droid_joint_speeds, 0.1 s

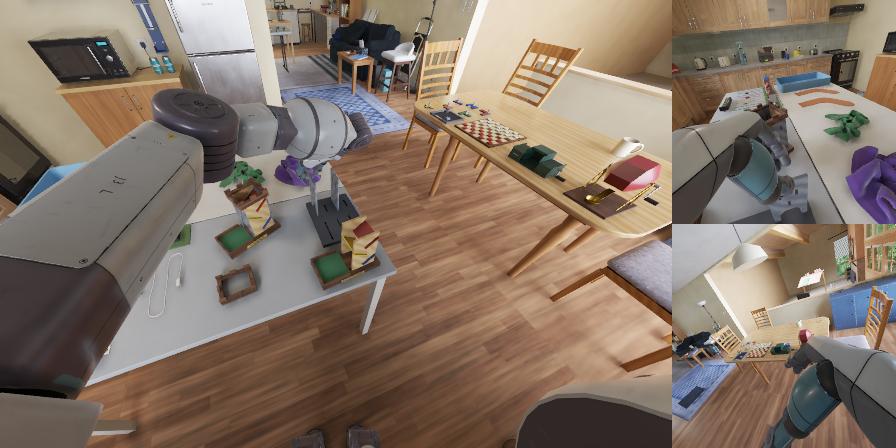R joints -14 55 86 138 71 -99 90, 338 -593 608, 73 31 -61, 36 -93 -5, 119, tips 21 -14 152, 30 130 154, 6 130 155. L joints 100 2 -113 56 -110 103 -9, 851 34 224, 40 17 -90, 31 -95 -4, 17, tips 21 -39 153, 30 -76 154, 6 -77 154. Torso joints 553. Base. Head -4 48. Camera 128 -6 731, 66 -5 -75, -8 -100 0

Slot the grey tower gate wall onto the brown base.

[0.00, 0.00, 0.00, 0.00, 0.00, 0.00, 0.00, 0.00, 0.000, 0.000, 0.000, 0.000, 0.000, 0.000, 0.000, 0.000, 0.000, -0.02, -0.01, -0.02, -0.02, -0.02, -0.05, -0.04, 0.86, 0.000, 0.000, 0.000, 0.000, 0.000, 0.000, 0.000, 0.000, 0.000, 0.000, 0.000, 0.000, 0.00, 0.00, 0.00]
